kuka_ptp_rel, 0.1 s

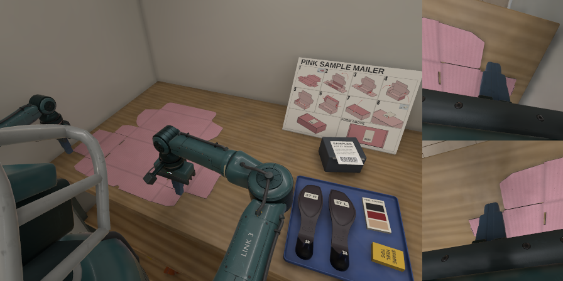R joints 102 4 -95 87 102 -87 81, 415 61 64, 0 -1 -100, -2 100 -1, 0. L joints 128 81 -125 80 95 -93 -2, 406 568 63, 0 0 -100, -1 100 0, 0. Torso joints 299. Base. Camera 21 -297 695, 66 38 -64, 45 -89 -6

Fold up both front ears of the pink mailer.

R: PTP_REL {A1 -0.93, A2 0.03, A3 -0.64, A4 0.27, A5 -0.94, A6 0.79, A7 0.24}
L: PTP_REL {A1 -1.27, A2 0.20, A3 -0.25, A4 0.23, A5 -0.02, A6 1.56, A7 0.05}
